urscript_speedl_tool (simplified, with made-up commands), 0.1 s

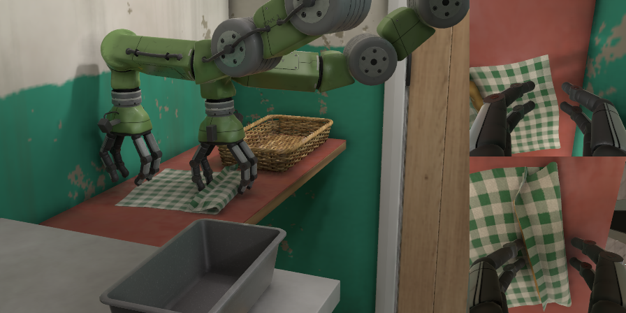R -29 435 1335, 5 100 -3, 91 -5 -42, 74, tips 18 -45 147, 18 45 147, -18 45 147, -18 -47 147. L -221 406 1317, 0 100 0, -89 0 45, 42, tips 18 29 146, 18 -28 147, -18 -29 146, -18 29 146. Base. Camera 452, -1 27 96, 100 2 0

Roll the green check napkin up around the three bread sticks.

right: speedl(in_tool([0.001, 0.004, -0.035, 0.00, 0.02, 0.04]), a=5)
right: rq_move(105)
right: set_thumb([0.000, 0.000, 0.000])
right: set_index([0.000, 0.000, 0.000])
right: set_middle([0.000, 0.000, 0.000])
right: set_ring([0.000, 0.000, 0.000])
left: speedl(in_tool([0.000, 0.000, 0.000, 0.00, 0.00, 0.00]), a=5)
left: rq_move(171)
left: set_thumb([0.000, 0.000, 0.000])
left: set_index([0.000, 0.000, 0.000])
left: set_middle([0.000, 0.000, 0.000])
left: set_ring([0.000, 0.000, 0.000])
set_base([0.000, 0.000, 0.00])
